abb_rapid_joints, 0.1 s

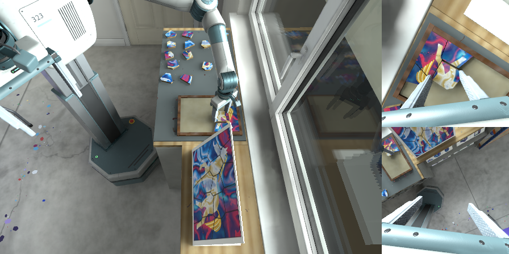R joints 130 50 -99 118 -57 98 -112, 458 -252 561, 0 0 -100, 0 -100 0, 128. L joints 73 37 -101 75 -98 65 26, 670 290 49, 0 0 -100, -26 -97 0, 76. Torso joints 934. Base. Camera 905 -302 1004, -29 40 -87, 81 58 0
T_ROB_R: MoveAbsJ [130.4,50.1,-99.0,117.7,-57.0,97.8,-112.2], vmax, fine, tool0;
T_ROB_R: g_MoveTo 128.0;
T_ROB_L: MoveAbsJ [72.7,36.5,-101.4,74.7,-98.5,65.4,26.5], vmax, fine, tool0;
T_ROB_L: g_MoveTo 75.9;
Set_torso [933.5];
Set_base [0.0,0.0,0.0];

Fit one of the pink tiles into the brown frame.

T_ROB_L: MoveAbsJ [72.2,36.1,-101.4,74.0,-98.7,64.9,26.3], vmax, fine, tool0;
T_ROB_L: g_MoveTo 66.1;
